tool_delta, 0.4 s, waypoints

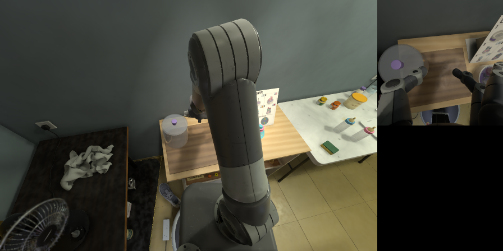R 57 723 582, 2 88 47, 100 -4 3, 60, tips 0 -43 176, 30 122 159, 0 41 178, -30 124 157. Camera 1034, 0 82 57, 100 0 0

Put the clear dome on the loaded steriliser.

R493348547522502459501t500500500i500502498m500500500r500499501
